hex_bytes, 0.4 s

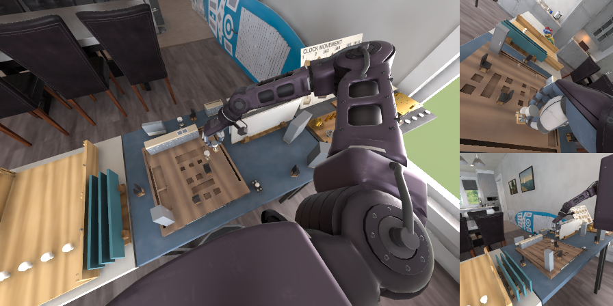R -58 473 341, 1 100 0, -99 1 -11, 17, tips 13 25 104, 20 55 105, 5 55 105, -8 33 48, -18 34 44. Base. Head -25 58. Camera 629, 0 85 53, 100 0 0

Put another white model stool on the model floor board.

882BFA7EA804816959F808008008007F47F080980080080080180B7F4800800800800800800800800
